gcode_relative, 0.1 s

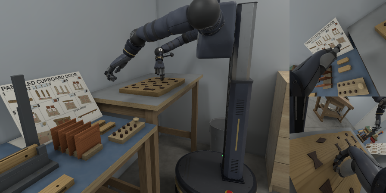R 391 -180 885, -1 3 -100, -25 97 3, 9, tips 14 35 124, 23 59 125, 6 59 125, -10 43 56, -22 42 51. L 467 385 973, 0 0 -100, -100 0 0, 0, tips 64 -96 80, 23 -81 105, 5 -84 111, -13 -78 106, -32 -69 91. Base. Camera 92 1173 1133, 30 -91 -27, -95 -30 -5

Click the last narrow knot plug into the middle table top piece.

T1 G91 G1 X1.0 Y-0.3 Z1.6 A0.0 B0.0 C0.0 S0.0
T1 M100 (thumb) 0.0 -3.1 1.0
T1 M100 (index) 0.0 1.1 0.1
T1 M100 (middle) 1.0 1.0 1.0
